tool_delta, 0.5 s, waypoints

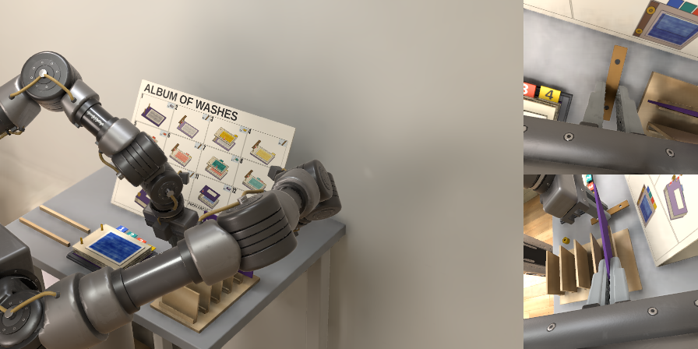R -50 1028 1347, -67 68 29, 58 25 77, 2. L -190 1107 1419, 13 97 20, 85 0 -53, 15. Camera 1136, -1 54 84, 100 2 0

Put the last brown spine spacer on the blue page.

R580489434505502508498 L484428454500500500497
